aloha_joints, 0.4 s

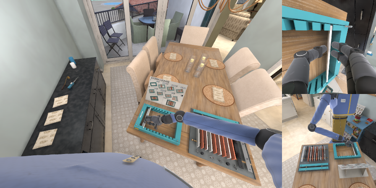R joints 55 34 -101 106 -27 -15 50, 538 113 65, 1 66 -75, 0 75 66, 13, tips 0 -18 176, 15 17 178, -15 17 178. Torso joints 928. Base. Camera 130 23 975, 61 23 -76, 35 -94 0
[0.956, 0.594, -1.764, 1.857, -0.471, -0.253, 0.874, 0.08, 0.000, -0.018, 0.176, 0.015, 0.017, 0.178, -0.015, 0.017, 0.178, 0.928, 0.000, 0.000, 0.000]

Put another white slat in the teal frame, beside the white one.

[1.037, 0.710, -1.783, 1.954, -0.565, -0.256, 0.914, 0.08, 0.000, -0.018, 0.176, 0.015, 0.017, 0.177, -0.015, 0.016, 0.177, 0.927, 0.000, 0.000, 0.001]
